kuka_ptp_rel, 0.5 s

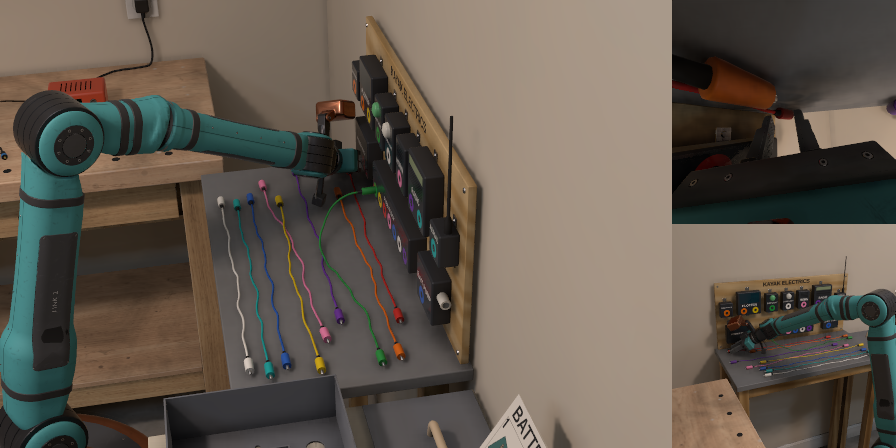R joints -40 9 108 72 27 -99, 626 590 20, 29 79 -54, -96 23 -17, 28. Camera 698 -1391 1088, -4 85 -52, 100 3 -3

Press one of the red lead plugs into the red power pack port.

PTP_REL {A1 0.01, A2 0.08, A3 -0.14, A4 -0.30, A5 0.06, A6 0.27}
GRIP(0.2)
